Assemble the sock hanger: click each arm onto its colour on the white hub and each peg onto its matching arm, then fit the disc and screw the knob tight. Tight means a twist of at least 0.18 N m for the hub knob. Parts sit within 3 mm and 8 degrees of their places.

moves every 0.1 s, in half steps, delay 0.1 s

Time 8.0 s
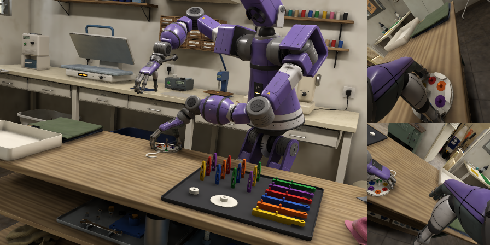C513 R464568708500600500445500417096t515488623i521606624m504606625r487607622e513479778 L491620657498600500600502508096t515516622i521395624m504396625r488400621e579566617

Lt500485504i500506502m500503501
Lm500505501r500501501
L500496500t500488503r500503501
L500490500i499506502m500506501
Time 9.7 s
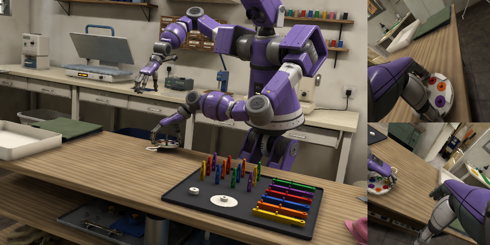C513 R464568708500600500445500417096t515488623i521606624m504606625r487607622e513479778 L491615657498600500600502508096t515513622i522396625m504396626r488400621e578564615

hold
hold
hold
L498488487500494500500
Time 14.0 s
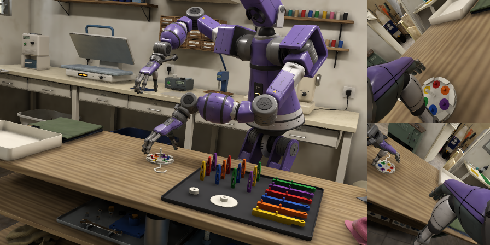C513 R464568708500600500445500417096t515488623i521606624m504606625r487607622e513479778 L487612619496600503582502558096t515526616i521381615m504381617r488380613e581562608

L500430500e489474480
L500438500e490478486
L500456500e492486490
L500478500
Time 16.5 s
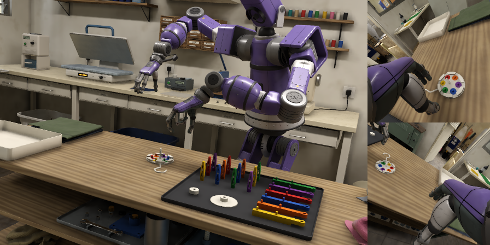C513 R464568708500600500445500417096t515488623i521606624m504606625r487607622e513479778 L507589610497600503598502518050t515486625i524420625m506422625r490460566e600554588

L577502467500548498500t500498500i500505500m500503500
L579502467500548498500t500497500i500503500
L579500467500548498500t500498499m500503499r500500499
L579500467500548498500t500499500m500501500
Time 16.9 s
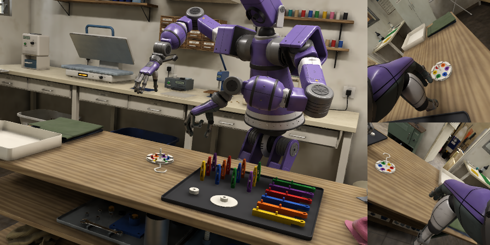C513 R464568708500600500445500417096t515488623i521606624m504606625r487607622e513479778 L524589603499600503599502483039t515480625i524426625m506426625r490460566e618546580

L579500467500548498500
L579502467500548498500
L579502467500548498500r500500501
L577500467500548500500
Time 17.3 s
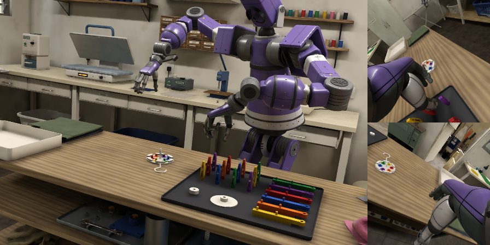C513 R464568708500600500445500417096t515488623i521606624m504606625r487607622e513479778 L541589596500600502586501449038t515480625i524427625m506427625r490460566e632538577

L577500467500548500500t500499500
L579502467500548498500
L579500465500550498500
L579502467500548498500
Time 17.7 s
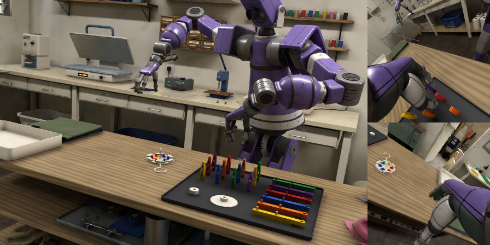C513 R464568708500600500445500417096t515488623i521606624m504606625r487607622e513479778 L558589589500600501563501423038t515479625i524427625m506427625r490460566e641533577

L581502467500548500500
L581500465500550500500
L579500465500548498500
L577504467500548498500
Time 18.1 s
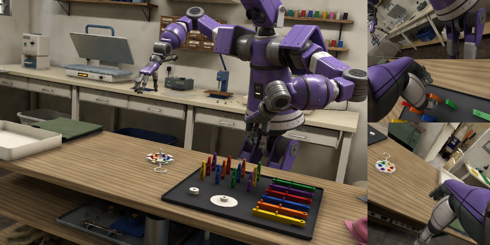C513 R464568708500600500445500417096t515488623i521606624m504606625r487607622e513479778 L575589582500600501532501405038t515479625i524427625m506427625r490460566e647529578

L576506469500548498500
L579512467498548498500
L579520467498546500500
L576530469500546500500
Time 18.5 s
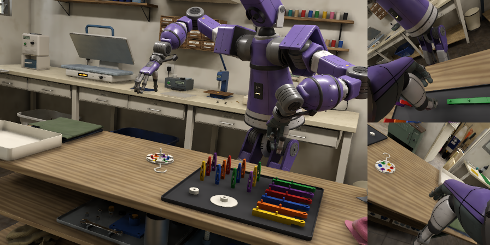C513 R464568708500600500445500417096t515488623i521606624m504606625r487607622e513479778 L591591575500600500497500400038t515479625i524427625m506427625r490460566e650527579

L574542468500546498500
L564552472498540498500e502502502
L550562480498530500500e498508502
L533564487498520500500e492518501
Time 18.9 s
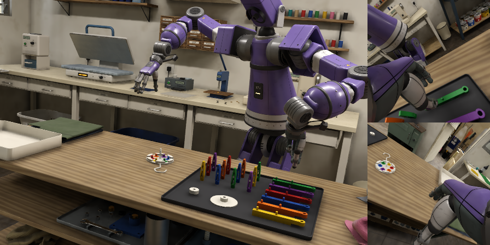C513 R464568708500600500445500417096t515488623i521606624m504606625r487607622e513479778 L606600569500600500466500406038t515479625i524427625m506427625r490460566e653526579

L515560494500510498500
L505542497
hold
L500504500
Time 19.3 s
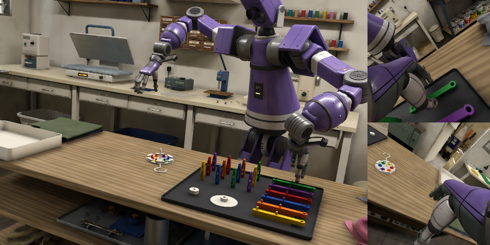C513 R464568708500600500445500417096t515488623i521606624m504606625r487607622e513479778 L609611568500600501460501408038t515479625i524427625m506427625r490460566e651531580

hold
hold
L498512502t500495500i500505500m500505500
L498524502
L498526500t500495500i500506500m500505500
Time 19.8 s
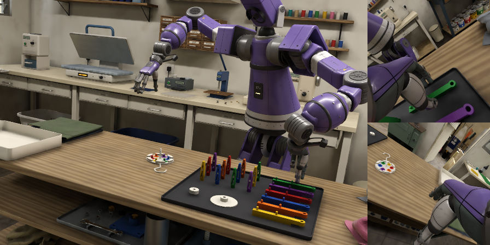C513 R464568708500600500445500417096t515488623i521606624m504606625r487607622e513478778 L609612568500600500460500408035t515478625i524428626m506428625r490460566e650531580

L498524500498500502500t500495500i500506500m500505500
L500520500t500495500i500506500m500505500
L500512500t500495500i500506500m500505500
Lt500495500i500506500m500505500
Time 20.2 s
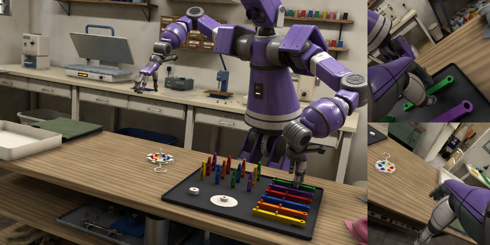C513 R464568708500600500445500417096t515488623i521606624m504606625r487607622e513479778 L609618568500600500460500408021t515471625i524436626m506435625r490460566e649534580

Lt500495500i500506500m500505500
Lt500495500i500506500m500505500
Lt500500499i500501500m500505500
Lt500493498i499504499m500502499r500500499
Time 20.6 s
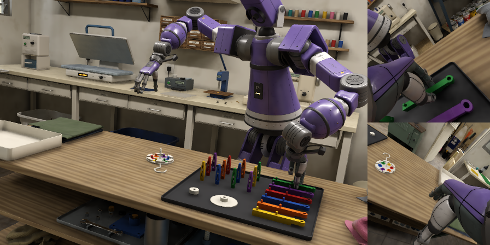C513 R464568708500600500445500417096t515488623i521606624m504606625r487607622e513479778 L609618568500600500460499408012t515468625i524442626m506441626r490460566e648534580

Lt501482494i498509496m499506496r500500497
Lt503473490i497513495m499510495
Lt503472488i497514494m499512494r500500497
L500494500r500500497
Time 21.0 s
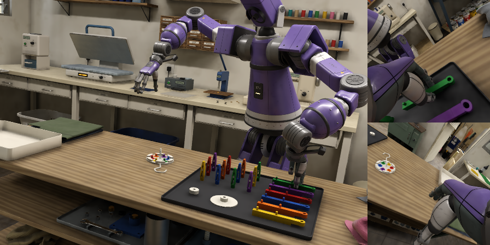C513 R464568708500600500445500417096t515488623i521606624m504606625r487607622e513479778 L609618568500600500460499408009t515466624i524443626m506442625r490460564e648534580

L500486500t504473489r500500497
L500476500m499513494r500500497
L500472500r500499497
L502482500
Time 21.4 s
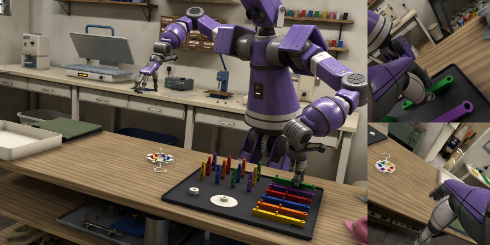C513 R464568708500600500445500417096t515488623i521606624m504606625r487607622e513479778 L609615568500600499460499408008t515465624i524443626m506442625r490460560e649533580

Lr500499498
L500500500
Lr500499498
Lr500503501
Lr500503501
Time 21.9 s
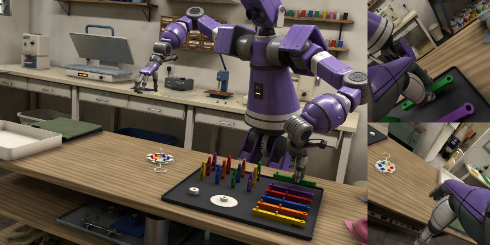C513 R464568708500600500445500417096t515488623i521606624m504606625r487607622e513479778 L609613568500600500460499408008t515465624i524443626m506442625r490460558e650532580

hold
Lr500501501
hold
Lr500501500
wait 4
L500478500
L498456500500498500500
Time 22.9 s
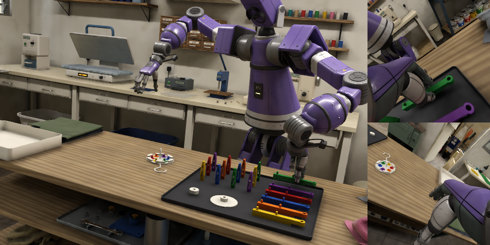C513 R464568708500600500445500417096t515488623i521606624m504606625r487607622e513479778 L609613568500600500460500408008t515465624i524443626m506442625r490462558e650532580

L491442503500494500500
L481440507500486498500
L459446511502472498500
L443456514502460500500
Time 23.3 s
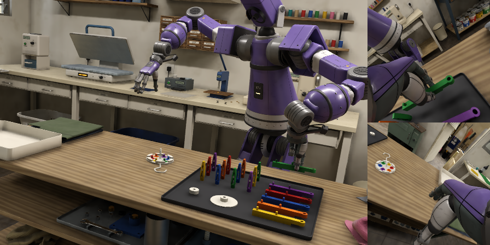C513 R464568708500600500445500417096t515488623i521606624m504606625r487607622e513479778 L606600569500600499467499405008t515465624i524443626m506442625r490463558e653527580

L431472521502454500500
L425480522500450500500
L425492522500450500500
L427498522502450500500e485506495
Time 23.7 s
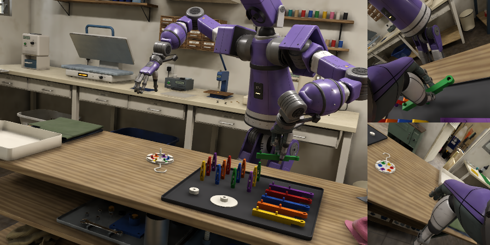C513 R464568708500600500445500417096t515488623i521606624m504606625r487607622e513479778 L591594573501600500502500400008t515465624i524443626m506442625r490463558e650528579

L427500522502450500500
L427500522500450500500
L425500524500448502500
L427500522502450502500
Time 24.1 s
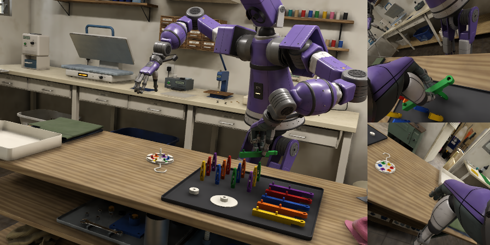C513 R464568708500600500445500417096t515488623i521606624m504606625r487607622e513478778 L575594578501600501539500408008t515465624i524443626m506442625r490463558e647530578

L427502522502450502500
L427502522500450500500
L425502522500448500500
L425500522500448502500
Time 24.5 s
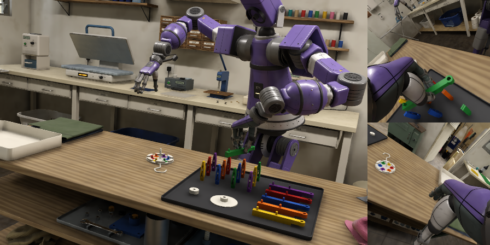C513 R464568708500600500445500417096t515488623i521606624m504606625r487607622e513478778 L559594583501600502570501429008t515465624i524443626m506442625r490463558e643533578

L425502522500448502500
L427502522500450502500
L427500522500450502500e464514498
L425500522500450502500
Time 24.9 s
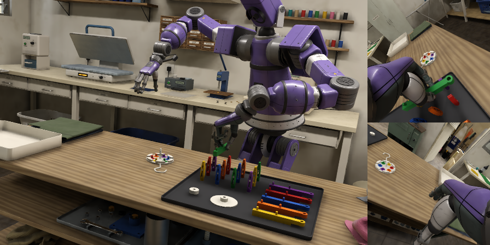C513 R464568708500600500445500417096t515488623i521606624m504606625r487607622e513478778 L542594587500600503592501461008t515465624i524443626m506442625r490463558e638537578

L425500522498448502500
L427502522498448500500
L425502524500448502500
L423506521500448502500
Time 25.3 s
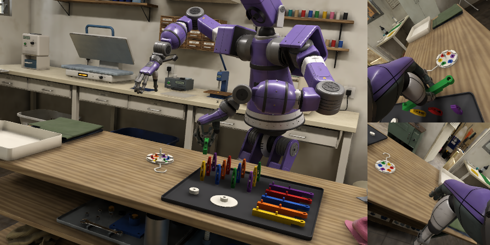C513 R464568708500600500445500417096t515488623i521606624m504606625r487607622e513478778 L526594592499600503600501498008t515465624i524443626m506442625r490463558e627542578

L425512522498450502500
L427520522498450502500
L430532520498450502500
L434542519498454500500
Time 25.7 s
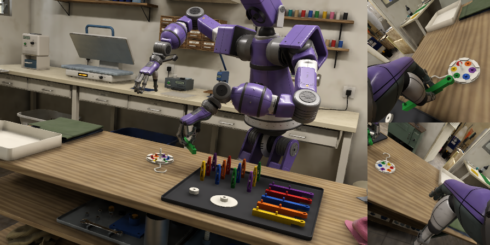C513 R464568708500600500445500417096t515488623i521606624m504606625r487607622e513478778 L510597597497600503594502535008t515465624i524443626m506442625r490463558e610552585

L444556517498460500500
L457566513496470499500
L479566506496484499500e474522534
L493554503e493514517
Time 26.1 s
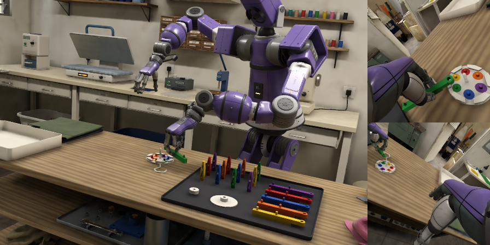C513 R463568708500600500445500417096t515488623i521606624m504606625r487607622e513478778 L499609600497600502582502558008t515465624i524443626m506442625r490463558e596560596

L500534498e501508508
hold
L500500500
hold
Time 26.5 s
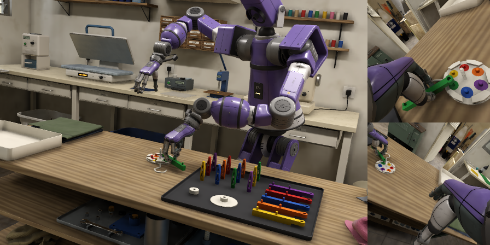C513 R464568708500600500445500417096t515488623i521606624m504606625r487607622e513478778 L499615600496600501581502558008t515465624i524443626m506442625r490463558e595562598

hold
hold
L500504498500500502500
L500508498
L502510500
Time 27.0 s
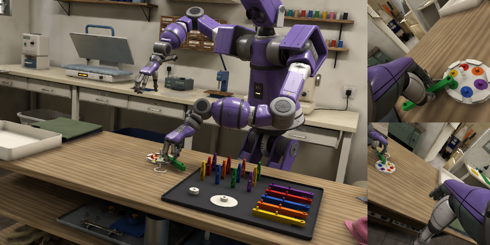C513 R464568708500600500445500417096t515488623i521606624m504606625r487607622e513479778 L499616600496600501581503558008t515465624i524443626m506442625r490463558e595562598

L500510502
L500514500
L500516500
L500512500
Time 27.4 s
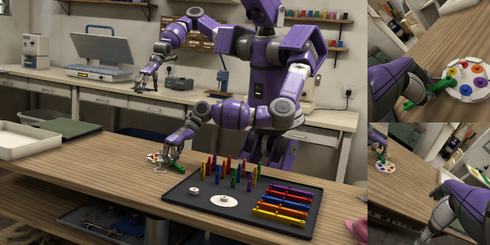C513 R464568708500600500445500417096t515488623i521606624m504606625r487607622e513479778 L499618600496600501581503558008t515466624i524443626m506442625r490463558e595563599

L500504500
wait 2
L500504498
L500510498
L500512500
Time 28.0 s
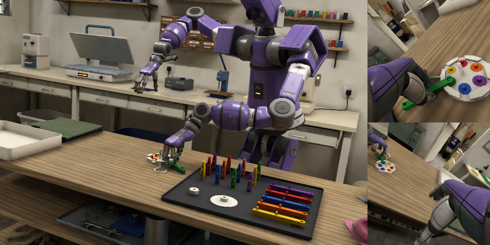C513 R464568708500600500445500417096t515488623i521606624m504606625r487607622e513479778 L499619600496600501581503558008t515466624i524443626m506442625r490463558e595564600

L500514500
hold
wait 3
L502506498
L502500498
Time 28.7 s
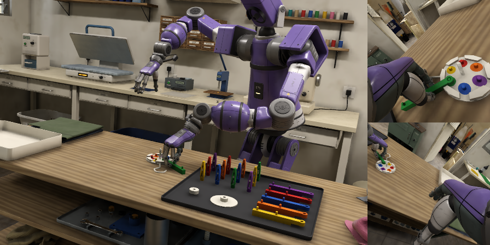C513 R464568708500600500445500417096t515488623i521606624m504606625r487607622e513479778 L499620600495600501581504558008t515466624i524443625m505442625r490463558e595564600

L500494498
L500492500
L500492500
hold
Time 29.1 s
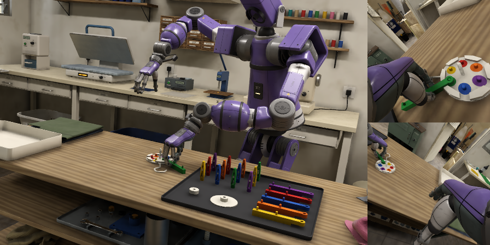C513 R464568708500600500445500417096t515488623i521606624m504606625r487607622e513479778 L499619600496600501581503558008t515466624i524443626m505442625r490463558e595564599

hold
L498498500502502500500
hold
hold
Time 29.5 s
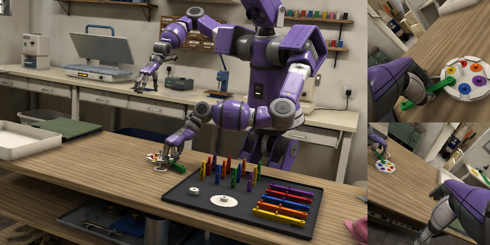C513 R464568708500600500445500417096t515488623i521606624m504606625r487607622e513478778 L499618600496600501581503558008t515466624i524443626m505442625r490463558e595563599

hold
L502506502t503479493i498511496m500509496
L500508502t501493498i499504499m500503499
L500506500t500501500i500499500m500499500
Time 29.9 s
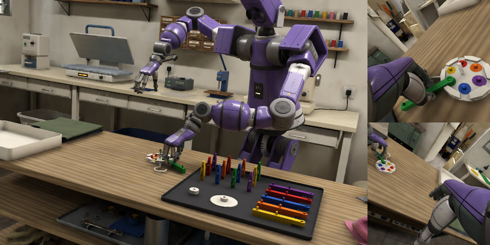C513 R464568708500600500445500417096t515488623i521606624m504606625r487607622e513478778 L499619600496600501582503558009t515466624i524442626m506442625r490463558e595564599

Lt500501500i500499500m500499500
Lt500501500i500498500m500498500
L500494500t500502500i500498500m500498500
L500476500t500505500i500494500m500495500r500500501
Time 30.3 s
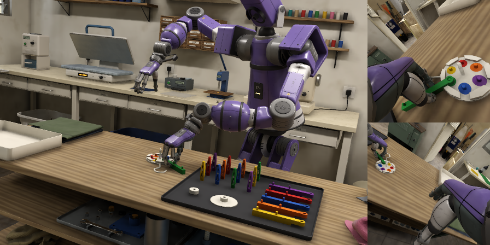C513 R464568708500600500445500417096t515488623i521606624m504606625r487607622e513478778 L499619600496600501582503558014t515468625i524440626m506440626r490463558e595564600

L500456500t500510500i500489500m500490500r500499504
L505438497500498500500t500510500i500489500m500489500r500498506e500480478
L512428492r500498505e505474472
L531432471500494498500r500498503e522474465
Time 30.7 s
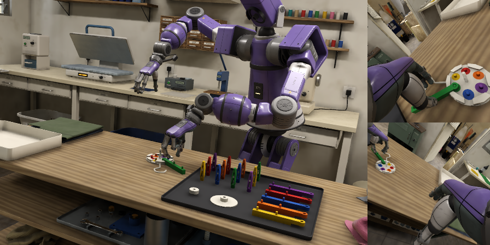C513 R464568708500600500445500417096t515488623i521606624m504606625r487607622e513479778 L499608599495600501581503559034t515478625i524429626m506429625r490461563e596561597

L552440448500490498500t500501500r500499502
L569460429500488498500
L581480421500486498500
L586494415500486498500
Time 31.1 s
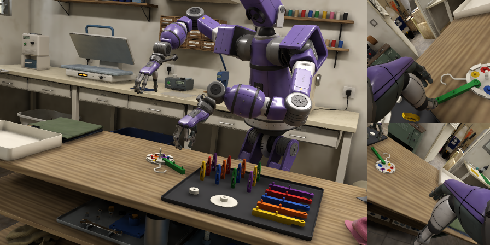C513 R464568708500600500445500417096t515488623i521606624m504606625r487607622e513479778 L512597587496600501577503564038t515480625i524427626m506427626r490460566e605556589

L584500415500486498500e582472472
L584500415500484498500e579468475
L586500415500484498500e576466481
L585502417500486498500
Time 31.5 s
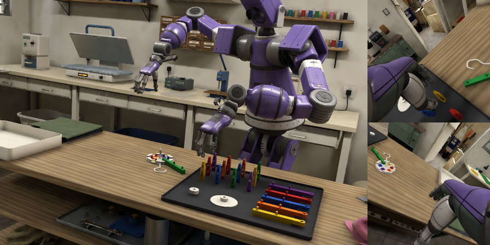C513 R464568708500600500445500417096t515488623i521606624m504606625r487607622e513479778 L530597569497600500569502573038t515480625i524427626m506427626r490460566e623551583

L583500417498486498500
L586502415498484498500
L584500415500484498500
L586500415500484498500
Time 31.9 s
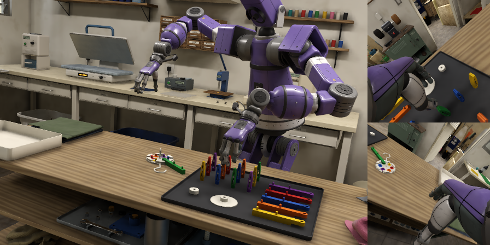C513 R464568708500600500445500417096t515488623i521606624m504606625r487607622e513479778 L549597551498600500560501580038t515480625i524427626m506427626r490460566e638543581

L583500417500484500500
L583500417500484500500e541458499
L583502417500486498500e533458498
L584508415500486498500e526472500
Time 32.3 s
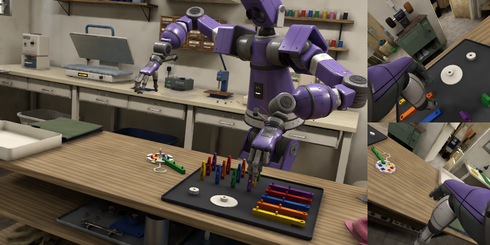C513 R464568708500600500445500417096t515488623i521606624m504606625r487607622e513479778 L567597533499600500550501586038t515480625i524427626m506427626r490460566e649535580

L581518421500486498500e518486503
L569534431498488498500
L551550450498490500500
L529560473500494500500
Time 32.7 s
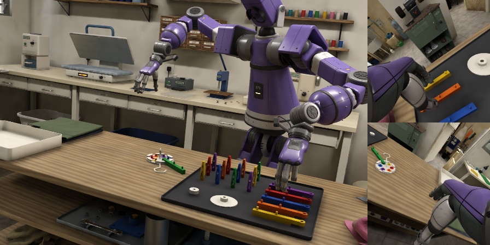C513 R464568708500600500445500417096t515488623i521606624m504606625r487607622e513478778 L583602517500600500542500591038t515480625i524427626m506427626r490460566e652531581

L512552488
L502530498
L500512502
hold
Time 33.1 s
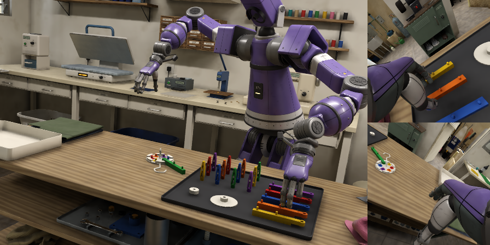C513 R464568708500600500445500417096t515488623i521606624m504606625r487607622e513479778 L586611514500600500540500591038t515480625i524427626m506427626r490460566e650536581

hold
L498512500t500496500i500505500m501503500
L496524499500498498500t500493500i500507500m501505500
L498530502i500507500m500505500
